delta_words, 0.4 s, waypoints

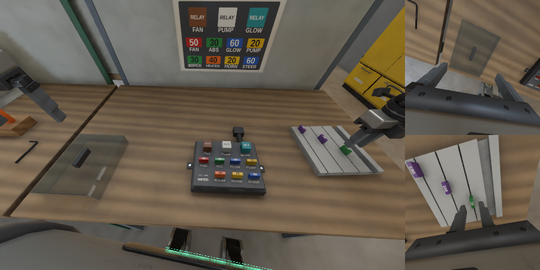R 490 346 260, 0 100 0, 100 0 3, 29. L -370 194 214, 0 100 0, 99 0 10, 110. Base. Head 9 50. Camera 417, 0 76 65, 100 0 0

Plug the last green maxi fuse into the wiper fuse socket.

R down 34 away 1 L right 0 B500500500 E500500
